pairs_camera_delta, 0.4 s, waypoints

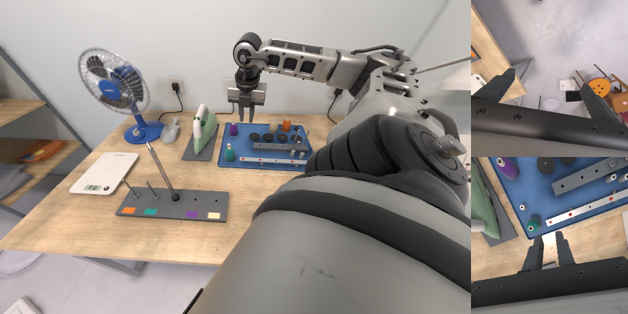R 38 -137 551, 4 58 82, 98 16 -16, 22. L -510 186 -10, 0 71 71, -63 55 -55, 110. Base. Head -51 45. Camera 520, 0 -71 -71

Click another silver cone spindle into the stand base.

R: position x=+122 y=-30 z=+74 rotation rx=+0.3 ry=-5.6 rz=-5.5 | L: position x=+0 y=+0 z=+0
